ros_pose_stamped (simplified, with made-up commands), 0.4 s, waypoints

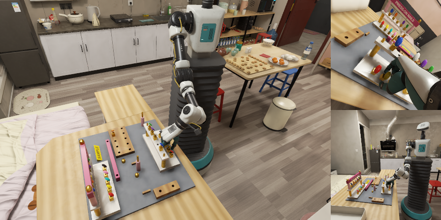R 583 -325 47, 2 -6 -100, 24 -97 6, 18, tips 15 24 124, 16 69 125, 7 43 66, -10 40 58, -22 40 54. Base. Camera 1205 -486 801, -77 17 -62, 18 98 5
pose: {position: {x: 0.5831, y: -0.3246, z: 0.0466}, orientation: {x: 0.992, y: 0.121, z: 0.006, w: 0.031}}
gripper: {position: 0.0175}
thumb: {thumb_x: 0.0154, thumb_y: 0.0238, thumb_z: 0.1245}
index: {index_x: 0.0157, index_y: 0.0695, index_z: 0.1252}
middle: {middle_x: 0.0066, middle_y: 0.0432, middle_z: 0.0656}
ring: {ring_x: -0.0096, ring_y: 0.0403, ring_z: 0.0585}
little: {little_x: -0.0215, little_y: 0.0397, little_z: 0.0536}
base: {forward: 0.0000, left: 0.0000, turn_left: 0.000}

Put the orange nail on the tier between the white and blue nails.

pose: {position: {x: 0.5831, y: -0.3248, z: 0.0624}, orientation: {x: 0.992, y: 0.125, z: 0.005, w: 0.036}}
gripper: {position: 0.0170}
thumb: {thumb_x: 0.0155, thumb_y: 0.0241, thumb_z: 0.1244}
index: {index_x: 0.0151, index_y: 0.0695, index_z: 0.1256}
middle: {middle_x: 0.0066, middle_y: 0.0433, middle_z: 0.0731}
ring: {ring_x: -0.0096, ring_y: 0.0400, ring_z: 0.0637}
little: {little_x: -0.0213, little_y: 0.0387, little_z: 0.0587}
base: {forward: -0.0002, left: -0.0003, turn_left: 0.000}
